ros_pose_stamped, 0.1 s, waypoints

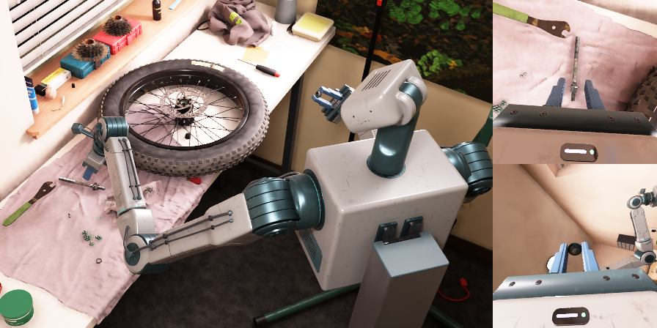R 581 -92 275, -6 81 58, 0 58 -81, 24. L 626 584 77, 24 35 -91, 82 -57 0, 34. Camera -786 614 1435, 68 -25 -69, -29 -96 5
right_pose: {position: {x: 0.5812, y: -0.0916, z: 0.2748}, orientation: {x: -0.457, y: -0.028, z: 0.012, w: 0.889}}
right_gripper: {position: 0.0235}
left_pose: {position: {x: 0.6260, y: 0.5838, z: 0.0767}, orientation: {x: -0.864, y: -0.454, z: -0.193, w: 0.101}}
left_gripper: {position: 0.0335}

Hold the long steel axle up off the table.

right_pose: {position: {x: 0.5825, y: -0.0964, z: 0.2759}, orientation: {x: -0.450, y: -0.026, z: 0.014, w: 0.892}}
right_gripper: {position: 0.0001}
left_pose: {position: {x: 0.6261, y: 0.5841, z: 0.0764}, orientation: {x: -0.864, y: -0.455, z: -0.195, w: 0.096}}
